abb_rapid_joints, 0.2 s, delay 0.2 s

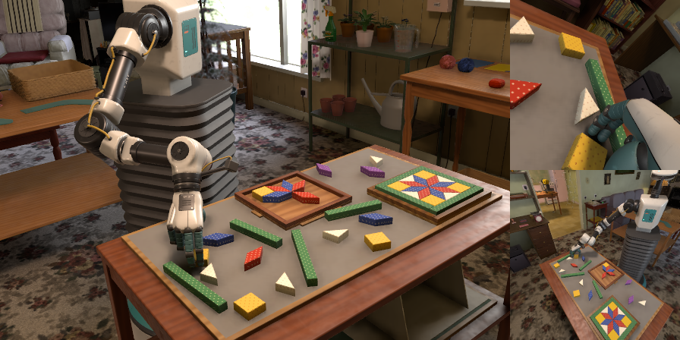R joints 0 48 93 12 -75 72, 406 -579 36, 0 0 -100, 43 -90 0, 54, tips 15 12 124, 24 81 125, 6 81 125, -10 40 66, -21 39 60. Torso joints 321. Base. Camera 950 -1382 656, -40 82 -41, 91 42 -5
MoveAbsJ [-0.4,47.6,92.9,12.2,-74.9,72.0], vmax, fine, tool0;
g_MoveTo 53.6;
Set_thumb [15.2,12.4,124.1];
Set_index [23.7,81.0,125.3];
Set_middle [6.3,81.2,125.1];
Set_ring [-9.7,40.5,66.3];
Set_little [-21.5,38.7,59.5];
Set_torso [321.2];
Set_base [0.0,0.0,0.0];

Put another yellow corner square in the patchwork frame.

MoveAbsJ [-0.1,47.2,92.6,11.9,-74.9,71.8], vmax, fine, tool0;
g_MoveTo 40.9;
Set_thumb [15.3,15.7,124.1];
Set_index [23.6,72.0,125.3];
Set_middle [6.3,74.8,126.1];
Set_ring [-9.8,40.6,66.4];
Set_little [-21.3,38.6,59.5];
